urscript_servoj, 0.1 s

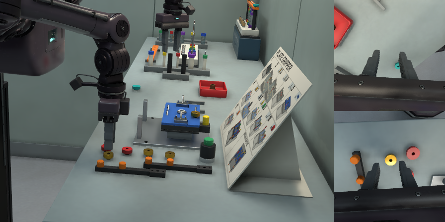R joints 130 63 -135 127 -73 8 -39, 374 -275 49, 0 0 -100, -13 99 0, 36. L joints 145 54 -133 110 -84 28 88, 440 302 183, 0 0 -100, -74 -67 0, 36. Torso joints 678. Base. Camera 652 -1411 525, -12 94 -32, 99 14 6
servoj([2.2645, 1.0985, -2.3581, 2.2243, -1.2717, 0.1429, -0.6767]) # right
rq_move(171) # right
servoj([2.5230, 0.9426, -2.3263, 1.9197, -1.4696, 0.4948, 1.5385]) # left
rq_move(171) # left
set_torso([0.678])
set_base([0.000, 0.000, 0.0000])

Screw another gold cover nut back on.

servoj([2.2275, 1.1160, -2.3465, 2.2199, -1.2682, 0.1150, -0.7674]) # right
servoj([2.5233, 0.9435, -2.3266, 1.9216, -1.4694, 0.4936, 1.5397]) # left
set_base([0.000, 0.000, -0.0002])
